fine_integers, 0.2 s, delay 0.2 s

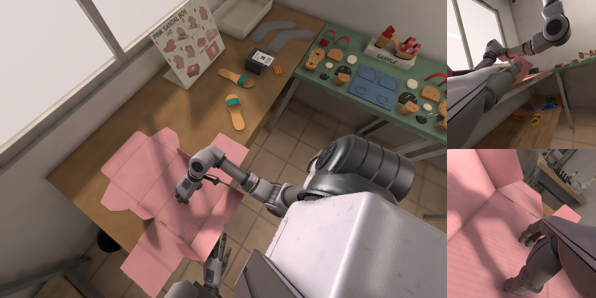R 350 -35 837, 0 1 -100, 15 99 1, 73, tips 17 3 124, 24 90 126, 5 91 125, -15 92 122, -37 92 108. L 102 67 793, 2 -74 -68, -53 57 -63, 26, tips 55 -104 74, 30 -141 100, 5 -150 106, -20 -142 101, -44 -122 85. Base. Camera 191 -46 1590, 20 -30 -93, -83 -56 0
35009,-3465,83682,2401,31297,109,7266,1655,274,12428,2438,8962,12578,500,9119,12487,-1482,9202,12172,-3744,9162,10815,10214,6679,79314,7573,-25929,11481,2637,5521,-10407,7420,2998,-14088,10014,500,-15000,10570,-1975,-14173,10134,-4431,-12220,8521,0,0,0

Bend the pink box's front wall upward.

34763,-3707,82593,2389,31347,-30,7267,1552,356,12444,2439,9068,12582,500,9080,12542,-1525,9228,12171,-3704,9175,10840,12159,3765,85331,10358,-23513,9311,2946,5527,-10405,7418,3076,-14318,9702,500,-15552,9907,-2025,-14574,9630,-4443,-12174,8482,3,-2,-1
